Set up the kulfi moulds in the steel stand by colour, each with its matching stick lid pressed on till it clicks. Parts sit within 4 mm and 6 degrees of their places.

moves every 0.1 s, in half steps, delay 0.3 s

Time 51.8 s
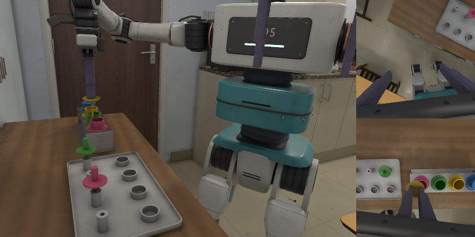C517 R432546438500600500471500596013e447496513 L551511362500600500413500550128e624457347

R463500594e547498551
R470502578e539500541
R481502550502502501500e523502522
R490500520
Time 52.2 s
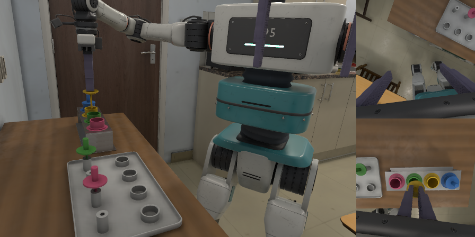C517 R424546461500600499471501596013e458496528 L551511362500600500413500550128e624457347

hold
hold
hold
R500526500
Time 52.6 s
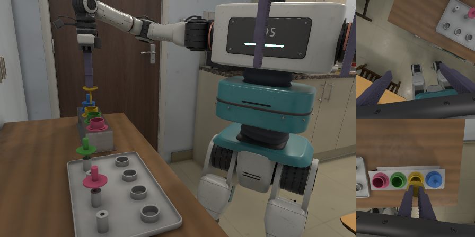C517 R420546470500600500472500596013e461496530 L551511362500600500413500550128e624457347

R500554500
R500564500
R500560500
R502548501
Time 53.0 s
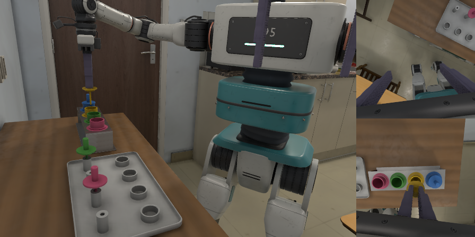C517 R420550470500600500471500596013e462496531 L551511362500600500413500550128e624457347

R500536500
R500526500
R500522500
R500520500
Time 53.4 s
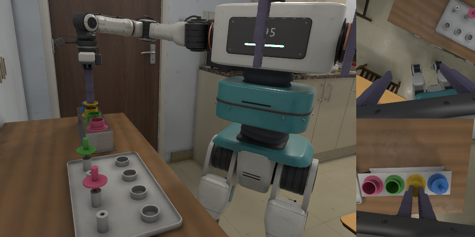C517 R420562470500600500472500596013e463495532 L551511362500600500413500550128e624457347

R500528500
R500528500
R502526501
R502514501e500508500
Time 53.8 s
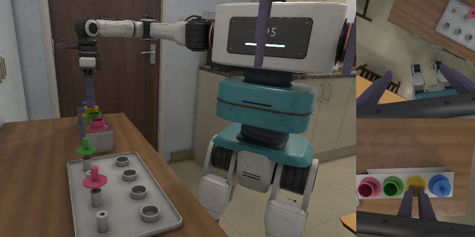C517 R420564470499600500472500596014e463495532 L552511362500600500413500550128e624457347

R502502501e500508500
R500500500
hold
hold
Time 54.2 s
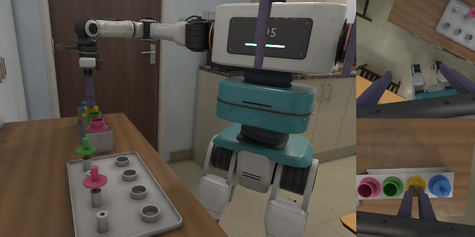C517 R420564470499600500472500596013e463496532 L551511362500600500413500550128e624457347

hold
R500500500500498500521
hold
hold
hold
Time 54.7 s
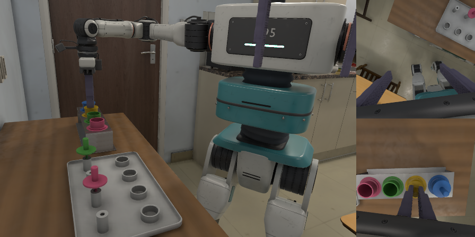C517 R420564470500600500471500596013e463496532 L551511362500600500413500550128e624457347

hold
hold
R501482498
R502452497
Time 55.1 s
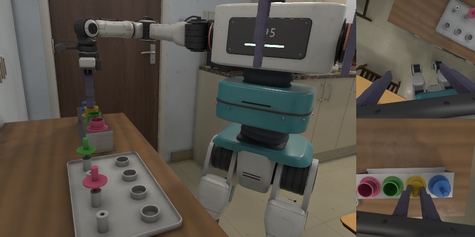C517 R420564470500600500471500596034e463496532 L551511362500600500413500550128e624457347

R509442474
R517454440
R523474418
R526496407
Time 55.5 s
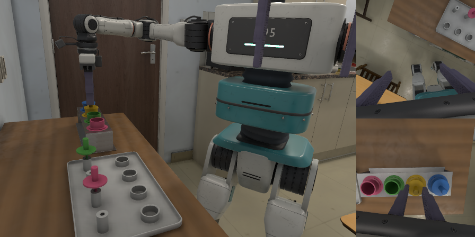C517 R420558469500600500471500596034e462496531 L551511362500600500413500550128e624457347

R528508404
R528510404
R527512406
R527512406
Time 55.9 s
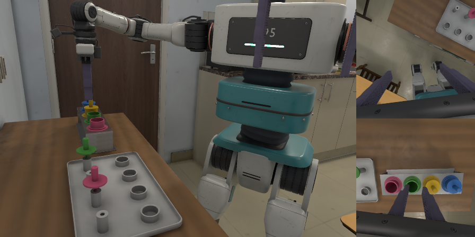C517 R426553451500600500471500596034e451496518 L551511362500600500413500550128e624457347

R528512404
R528512404
R527512406e473504416
R527510406e478500415
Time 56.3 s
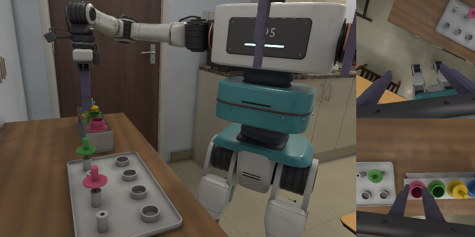C517 R432556430500600501471499596034e441498501 L551511362500600500413500550128e624457347

R523510415
R520508433
R514504458
R506502482
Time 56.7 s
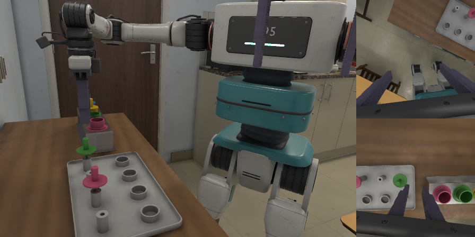C517 R438558409500600500471499596034e436499481 L551511362500600500413500550128e624457347

hold
hold
hold
hold
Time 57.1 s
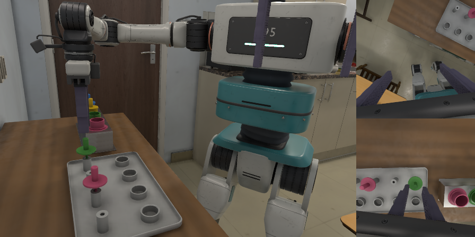C517 R440559401500600500471500596034e436500475 L551511362500600500413500550128e624457347

R500522500
R501546498
R503552500
R500546500
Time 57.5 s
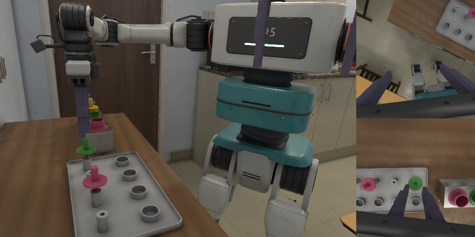C517 R440561401500600500471500596034e436500476 L551511362500600500413500550128e624457347

R499536502
R500524500
R500512500498502499500
R500504500
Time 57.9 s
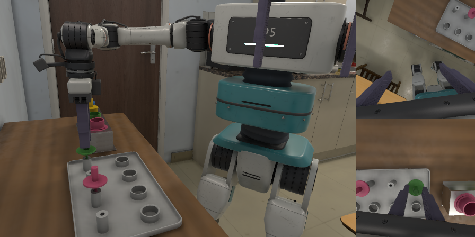C517 R441571401500600500471500596034e436504476 L551511362500600500413500550128e624457347

R500500500500500500500
hold
R500500500500500500475
hold
